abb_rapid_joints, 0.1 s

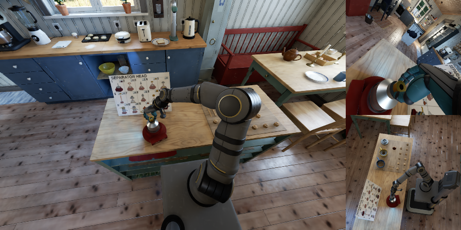R joints 33 29 58 111 10 30 -62, 438 216 167, -1 0 -100, 32 95 0, 22, tips 12 21 104, 20 56 105, 6 56 105. Torso joints 560. Base. Head -8 52. Camera 14 147 726, 61 -9 -79, -15 -99 0
MoveAbsJ [32.5,29.0,58.3,111.0,9.7,30.2,-61.5], vmax, fine, tool0;
g_MoveTo 22.3;
Set_thumb [12.1,20.9,104.2];
Set_index [19.6,55.6,104.6];
Set_middle [5.8,56.1,105.2];
Set_torso [560.4];
Set_base [0.0,0.0,0.0];
Set_head [-8.5,52.0];

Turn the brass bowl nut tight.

MoveAbsJ [14.9,13.5,41.2,120.6,9.7,14.4,-27.6], vmax, fine, tool0;
g_MoveTo 7.6;
Set_thumb [14.6,41.0,98.1];
Set_index [18.6,49.0,102.7];
Set_middle [5.3,46.0,101.6];
Set_base [0.0,0.2,0.0];
